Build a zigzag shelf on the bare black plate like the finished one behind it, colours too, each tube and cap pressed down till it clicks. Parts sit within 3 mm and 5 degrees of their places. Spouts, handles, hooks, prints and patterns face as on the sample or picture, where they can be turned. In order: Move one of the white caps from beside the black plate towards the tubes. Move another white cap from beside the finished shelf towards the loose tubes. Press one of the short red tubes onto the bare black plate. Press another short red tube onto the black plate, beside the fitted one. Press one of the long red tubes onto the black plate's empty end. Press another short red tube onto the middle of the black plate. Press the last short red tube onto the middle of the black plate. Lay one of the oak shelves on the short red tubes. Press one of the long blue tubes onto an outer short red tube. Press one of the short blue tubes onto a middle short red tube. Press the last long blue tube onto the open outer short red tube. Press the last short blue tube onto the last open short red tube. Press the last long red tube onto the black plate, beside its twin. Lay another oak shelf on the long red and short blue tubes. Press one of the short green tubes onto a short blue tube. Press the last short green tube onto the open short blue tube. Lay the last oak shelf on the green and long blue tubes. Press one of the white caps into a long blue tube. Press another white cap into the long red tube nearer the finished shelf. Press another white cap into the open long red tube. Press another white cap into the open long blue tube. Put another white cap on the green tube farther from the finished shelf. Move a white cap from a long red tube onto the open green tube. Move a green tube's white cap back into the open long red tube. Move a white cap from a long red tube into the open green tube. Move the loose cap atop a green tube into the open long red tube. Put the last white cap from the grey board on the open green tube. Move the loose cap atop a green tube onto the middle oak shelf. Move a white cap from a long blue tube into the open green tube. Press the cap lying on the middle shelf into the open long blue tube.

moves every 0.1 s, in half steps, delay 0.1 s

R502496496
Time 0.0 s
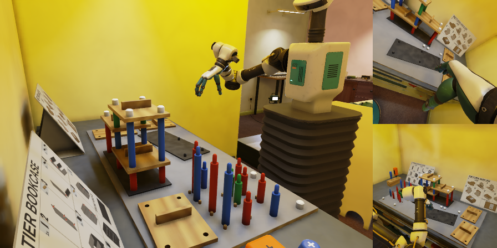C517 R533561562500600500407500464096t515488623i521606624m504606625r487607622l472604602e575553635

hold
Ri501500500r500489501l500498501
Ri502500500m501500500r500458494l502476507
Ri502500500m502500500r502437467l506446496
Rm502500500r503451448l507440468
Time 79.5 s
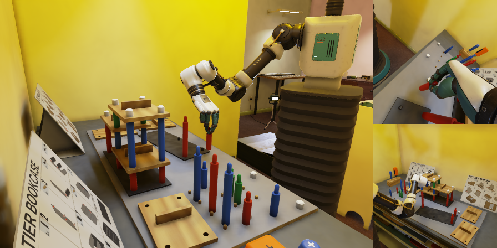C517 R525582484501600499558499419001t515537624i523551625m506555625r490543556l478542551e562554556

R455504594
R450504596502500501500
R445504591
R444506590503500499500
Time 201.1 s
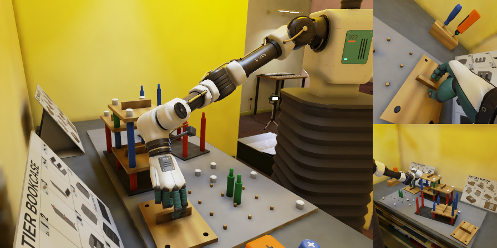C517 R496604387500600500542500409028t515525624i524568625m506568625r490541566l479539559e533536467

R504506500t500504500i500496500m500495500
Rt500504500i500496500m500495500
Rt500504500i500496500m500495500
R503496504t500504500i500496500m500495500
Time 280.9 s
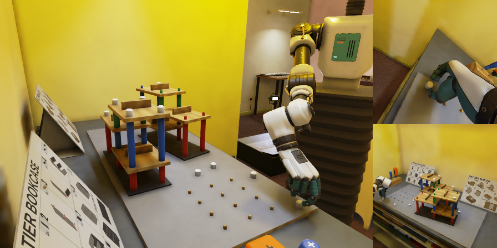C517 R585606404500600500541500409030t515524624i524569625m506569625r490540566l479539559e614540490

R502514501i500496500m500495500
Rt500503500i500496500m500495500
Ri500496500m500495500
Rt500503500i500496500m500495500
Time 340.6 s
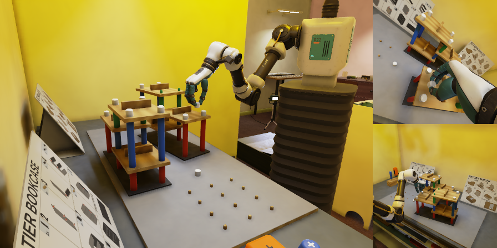C517 R513557499501600499410500456012t514532624i524560625m506559625r490543556l478542551e577559555

R459456587500520500500
R459456587502520501500
R459458587502522501500
R462464577502520501500
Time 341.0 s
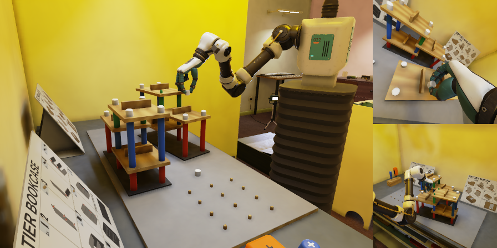C517 R503548518500600499404500470013t514531624i524560625m506559625r490543556l478542551e563550576

R468472565502516501500
R479480545500512500500
R486488527500508500500
R494494511
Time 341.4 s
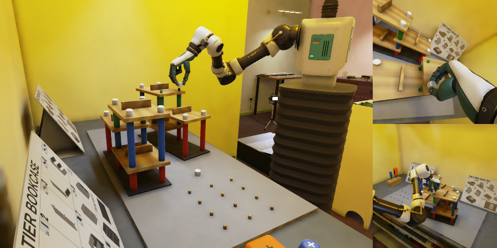C517 R495543532500600500402500483013t514531624i524560625m506559625r490543556l478542551e556538595

hold
hold
hold
hold
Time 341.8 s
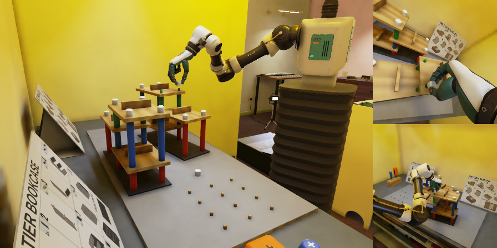C517 R494542533500600500401500484013t514531624i524560625m506559625r490543556l478542551e555535597

hold
hold
hold
R502498496
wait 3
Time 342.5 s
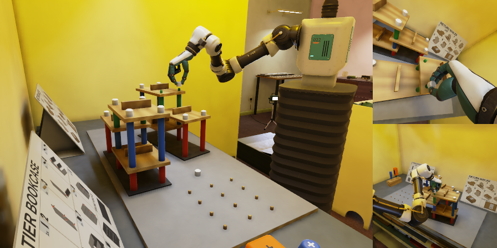C517 R494543533500600500401500484013t514531624i524560625m506559625r490543556l478542551e555536596

R505500498499502502500
R506506497498502504500
R506510497
R504514497499500502500
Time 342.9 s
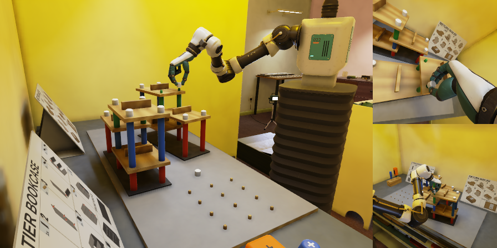C517 R495544533499600499401499485013t514531624i524560625m506559625r490543556l478542551e556536597

R501514498
R501512498
R503506499
hold
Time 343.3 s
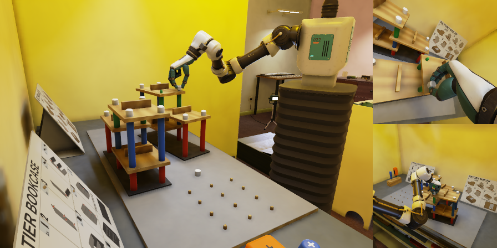C517 R495547533498600499401498485013t514531624i524560625m506559625r490543556l478542551e557537599

hold
hold
R502498496t501508498i499495498m500497498
R502500496t500499500i500499500m500499500
Rt500498500i500502500m500502500
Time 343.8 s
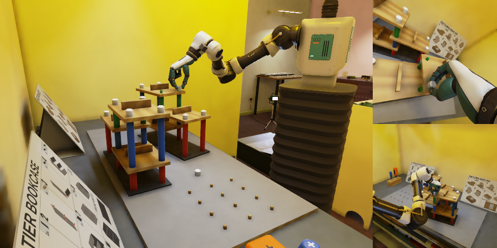C517 R495548533498600499401498485014t514531624i524560625m506559625r490543556l478542551e557538599

R503496499t500496500i500505500m500504500
R503486499501500498500m500504500
R502476496504500497500t501506500i500496500m500501500r500497510l501497509
R504478497504500497500t501506500i500496500m500501500
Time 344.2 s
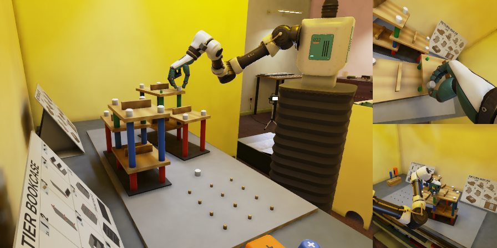C517 R495546533499600499401499485021t514527624i524564625m506563625r490543556l478542551e557538598

R506486497t501506500i500495500r500498508
Rt500504500i500495500
R504496500t500504500
Rt500504500i500495500
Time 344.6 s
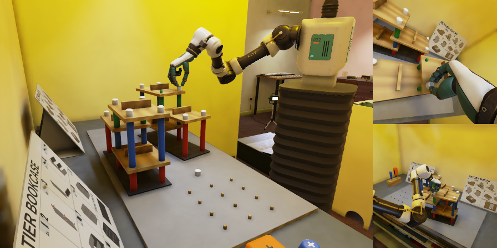C517 R495544533500600500401500485011t515534624i524557625m506564625r490540566l479539560e556538595

R503498499t500504500i500495500
R503502499t500504500i500495500
R503508499t500504500i500498500
R503516499t500504500i500500499
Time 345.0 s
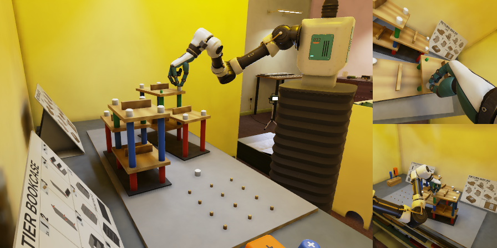C517 R495545533500600500401500485004t515539624i524553626m506564625r490540566l479539560e556538596

R503524499t501504499i499495499m500498500
R500532500t503516493i497489496m499492497r500500498l500501498
R498536499t504526486i495482492m499486494r500500497l501500497
R498538499t506530484i494482491m499484492l501500497
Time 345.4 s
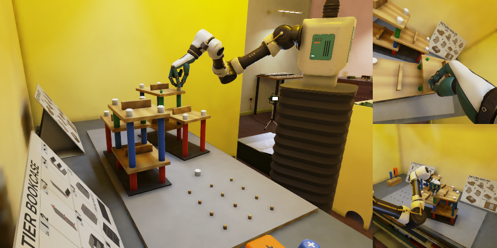C517 R496546533498600499401498485000t513542623i524550626m506564625r490540565l479539559e557538597

R497536501t507530485m500484493r500500497l501500497
Rr500500497
R496532503t507527486i497491495l500500498
R497520501t506516492i498498499m499485495r499500500l501500500
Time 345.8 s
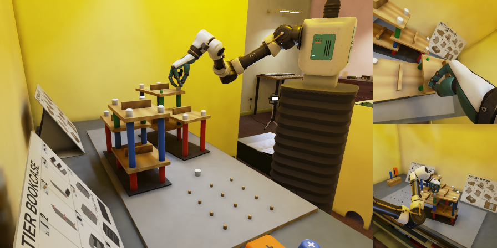C517 R496546533498600500401498485000t512545622i522542622m507567626r490540561l479539555e557539597

R496504500t504497500i501512502m499493498r500500503l500500502
R494496499t503484502i503519502m500499499r500500504l500499503
R493490501t504481503i503521503r500501503l500500502
R497490501t504485503i503520504m500502500r500500502l500500502
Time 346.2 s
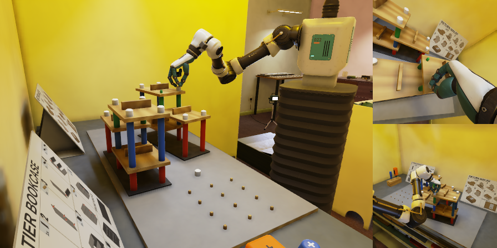C517 R495545533500600500401500485004t512538623i522548621m506565625r490540564l479539557e557538596

Ri501518504r500500502
Ri500505501l500500502
R506498497i499500500l500500501
R504504497
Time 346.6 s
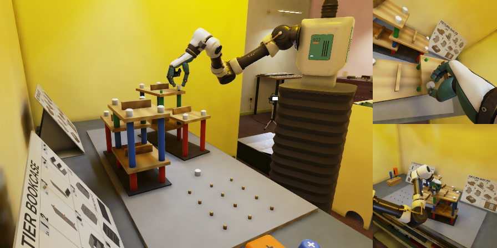C517 R495545533500600500401500485025t515527625i524569626m506566625r490540566l479539559e556538595

R503508499
R503506499
hold
hold
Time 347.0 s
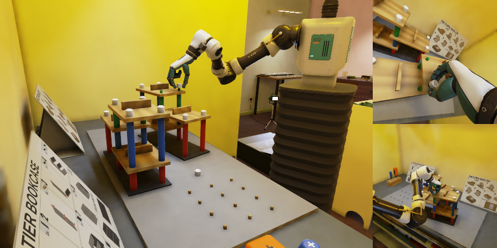C517 R495547533500600500401500485024t515527625i523567625m506566625r490540566l479539560e557539596

hold
hold
R501504498
R501510498t500506500i500495500m500496500
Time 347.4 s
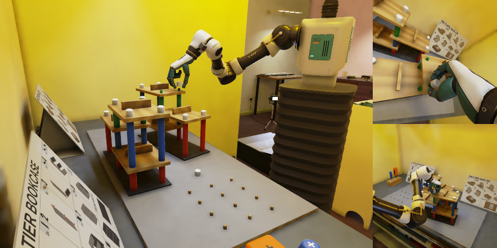C517 R495547533500600500401500485024t515527625i523567625m506566625r490540566l479539560e557539596

R503508499
R503502499t500505500i500495500m500496500
Rt500505500i500495500m500496500
Rm500496500
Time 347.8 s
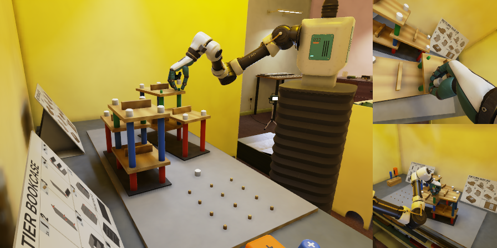C517 R495549533500600500401500485014t515533625i523561626m506562625r490540566l479539560e558539596

Rt500504498i500497499m500498499
Rt501512496i499494498m500495498r500501498l500500498
Rt499500500i501500500m500499500r499500500l501500500
Ri500501501m500501501
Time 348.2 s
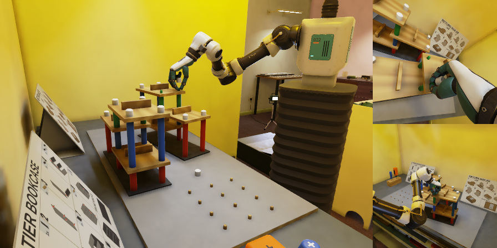C517 R495549533500600500401500485003t515538623i523556625m506557624r490540565l479539559e558539596

R501494498t500503499i500499499m500501500r500500499l500501500
R501492498m500499499r500500497l500500498
Rt500499500i500501500m500499500r500500501l500500501
Rt500498501m500500501r500500502
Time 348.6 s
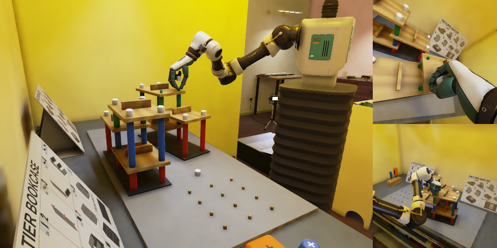C517 R495548533500600500401500485003t515538623i523556624m506558624r490540564l479539558e557539596

Rt500497501
Rt500499501
Rt500505500i500496500m500496500
R504488497
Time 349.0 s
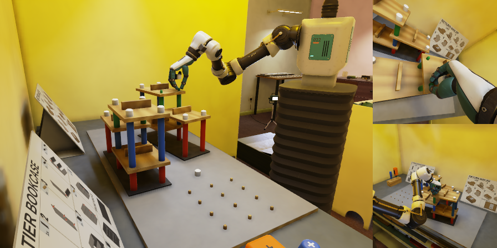C517 R495548533500600500401500485007t515535625i523558625m506558625r490540566l479539560e557539596

R504480497t500506499i500496500m500496500
R503476499t500500499i500496500m500496500
R503476499t500504499i500499500m500499500l500500499
R503482499t501513495i499495497m500495497r500500498l500500498
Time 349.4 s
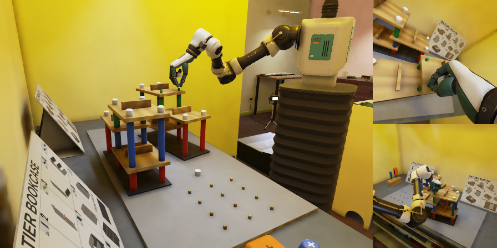C517 R495545533500600500401500485000t515540624i524552625m506552625r490540566l479539560e557538595

Rt503525490i497490495m499491494r500500497l501500497
Rt504527487i497488494m499488493r500500497
Rt503517493i498492497m500493496r500500497l501501497
Rt501506497i500496499m500498499r500500497
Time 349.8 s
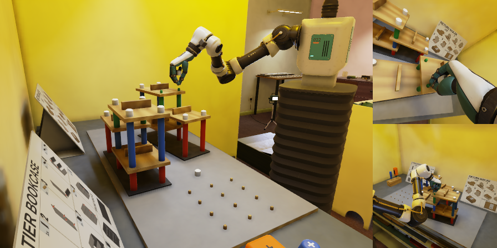C517 R495543533500600500401500485000t515547622i523552624m505551624r490540563l479539557e556538595

Rt500497500i500501500m500502501r500500497l500500498
Rr500500497l500500498
Rt500499500r500501498
Rl500501499
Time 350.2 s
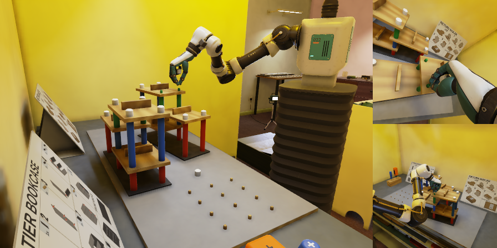C517 R495543533500600500401500485000t515544622i524554625m505553625r490540560l479540554e556538595

R504496497i500499500
Rr500501501l500500501
Rt500501500m500499500
hold
Rm501499500
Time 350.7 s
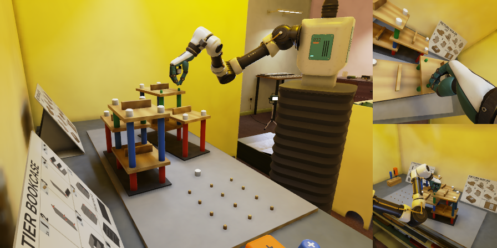C517 R495543533500600500401500485000t515544623i524553625m506552625r490542560l478540554e556538595

Ri499499500
Rt500499501i500501500m500502500r500500501l501500501
Rt499491501i500507500m500508500r500500502l501499502
R503494499t499483501i501512500m500514500r499501503l501498503
R503492499t500482501i500514501m500514501r499500503l500498503
R503490499500498500500t501488500r500500502l500500502
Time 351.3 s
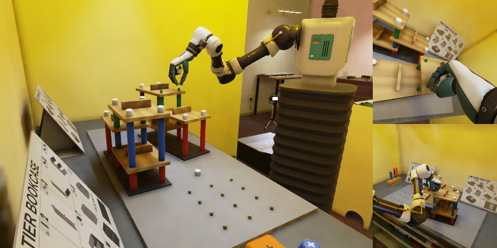C517 R495543533500600500401500485009t514536624i524560625m506560625r490542562l479539556e556538595

R501488498t501495500m500504500r500500502
R501486498500498500500i500501500r500499501l500501501
R503486499500498500500r500499501
R503484499500496500500r500499501l500500501
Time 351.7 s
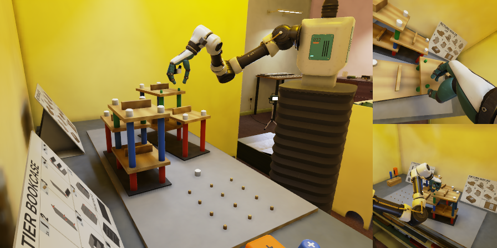C517 R495542533500600500401500484029t515524624i524569626m506569625r490541565l479539559e555536595

R504482497500496500500
R504480497500496500500
R503478499500496500500
R501474498500496500500
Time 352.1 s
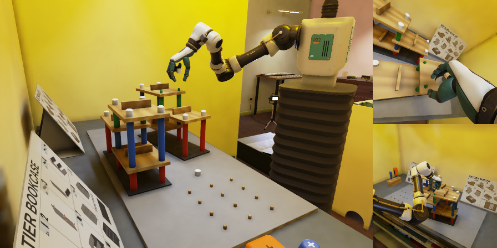C517 R495539533500600500402500481030t515524624i524569626m506569625r490541566l478539560e554534596

R501470498500494500500
R504468497500494500500
R503462499500494500500
R503460499500492500500
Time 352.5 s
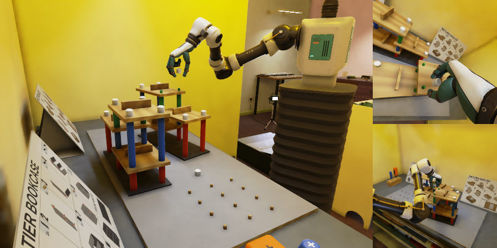C517 R495533533500600500403500477030t515524624i524569626m506569625r490541566l478539560e552531596

R501458498499490502500
R502458496500492500500
R502458496500492500500
R505470491499492502500
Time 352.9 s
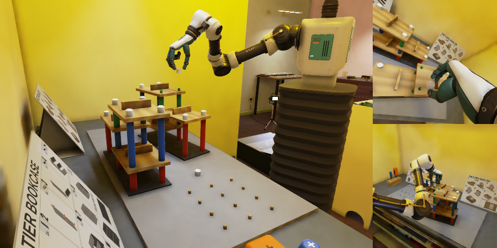C517 R495525533500600500404500471030t515524624i524569626m506569625r490541566l478539560e550527594

R506484480498494504500
R512504464497494501500
R520526445497492501500
R529548436499492502500
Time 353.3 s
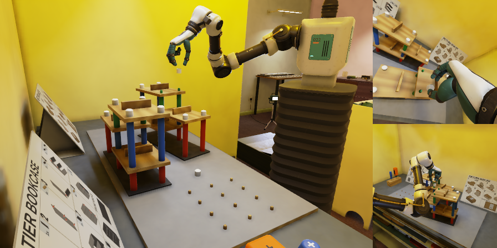C517 R496522529499600499406499466030t515524624i524569626m506569625r490541566l478539560e550530587

R539568435500494500500
R548578439
R555580443503500499500
R558578449
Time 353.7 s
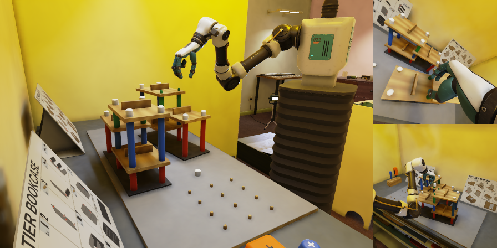C517 R503536516499600498407499462030t515524624i524569626m506569625r490541566l478539560e559545572

R561580453503502499500
R559574456
R551564463503504499500
R539548473
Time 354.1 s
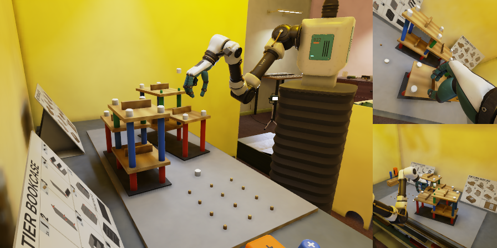C517 R515553506500600500407500463030t515524624i524569626m506569625r490541566l478539560e577559559

R527532483
R516516490
hold
hold
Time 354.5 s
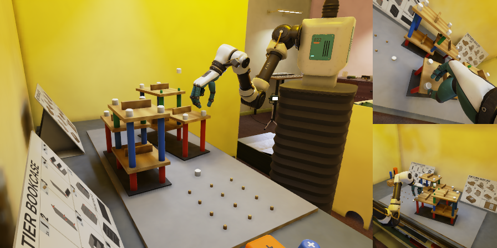C517 R521561501500600501406501465030t515524624i524569626m506569625r490541566l478539560e586564554

hold
hold
R503502499
R503512499497500501500
R504520502
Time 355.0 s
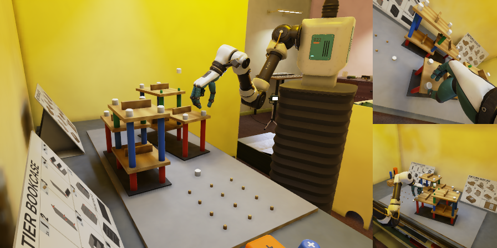C517 R521562501500600501406501465030t515524624i524569626m506569625r490541566l478539560e587564554

R503520504t500505500i500493499m500495500
R502516501
R503512499t500505500i500494500m500495500
R503506499t500504500i500496500m500495500
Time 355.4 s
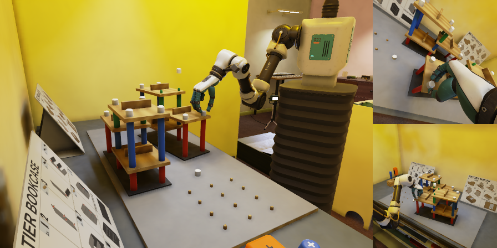C517 R521567502500600500406500465022t515528624i524564625m506566625r490541566l478539560e588566557

Rt500504500i500496500m500495500
Rt500499500i500499500m500495500
Rt500501500i500499500m500499500
Rt501511497i499495498m500496498r500500499l501500499
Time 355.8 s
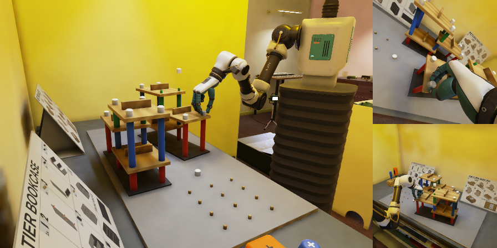C517 R521568501500600499406500465016t515530625i524561626m506561626r490541566l478539560e589566557

R504496500t502520494i498490497m500492496r500500497l501500497
Ri498491497
Rt501518494i498490497m499491496r500500497l501500497
Rr500500497l501500497
hold
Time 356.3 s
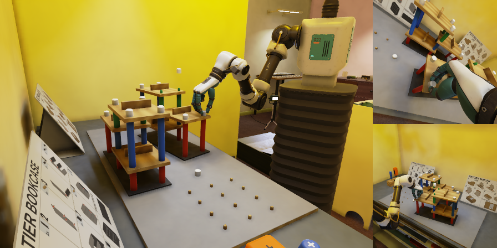C517 R521568501500600500406500465013t515532624i524560625m506560625r490540562l479539556e589566557

Rr500500497l500500498
hold
Rr500501497l500501498
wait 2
R504496502r500501499l500501499
hold
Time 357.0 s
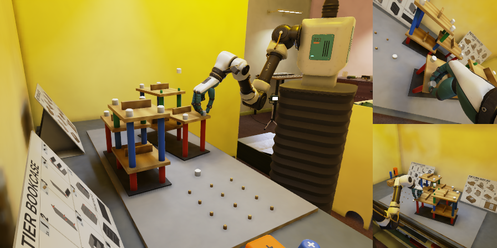C517 R521568501500600499406500465013t515532624i524560626m506560625r490541557l479540552e589566557

hold
R502492501r499501499l500501499
R503490499
Rt501519493i498489496
R504490500t502521492i498488495m500490495r500501499
Rt502524491i498487495m500488495
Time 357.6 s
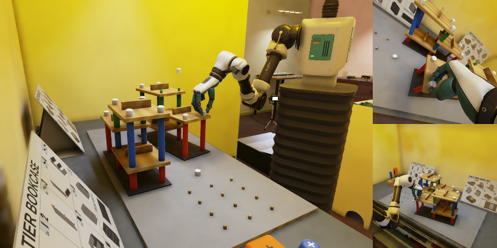C517 R521568501500600500406500465012t515532624i524560625m506560625r490543556l478542551e589566557

hold
R504490502m500488494
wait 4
R504490500
R504488500
hold
hold
R504492500t501513496i498494498m499494497
R504496500t500501500i500501500m500499500
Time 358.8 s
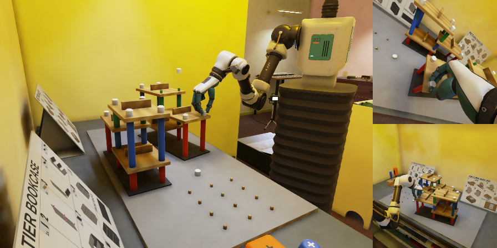C517 R521567501500600500406500465012t515532624i525559625m507560625r490543556l478542551e589566557

Rt500498500i500502500m500502500
R503498499t500496500i500504500m501504500
Rt500495499i500505499m500505499r500499502l500499501
R502502501t500497500i499504500r500496503l501497503
